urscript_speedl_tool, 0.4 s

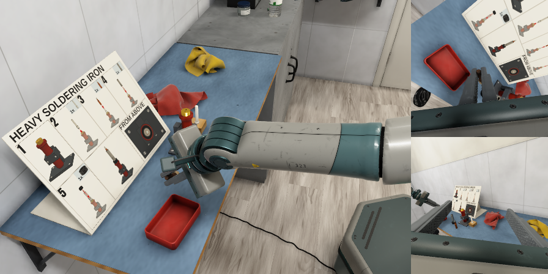R 312 389 1154, -94 7 -34, -30 29 91, 128. L -105 577 562, -49 75 45, -42 -65 64, 9. Camera 721, -3 64 77, 100 4 0

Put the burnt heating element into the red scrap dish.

speedl(in_tool([0.000, 0.000, 0.000, 0.00, 0.00, 0.00]), a=5) # right
rq_move(0) # right
speedl(in_tool([0.038, -0.119, 0.068, -0.09, -0.10, -0.39]), a=5) # left
rq_move(239) # left
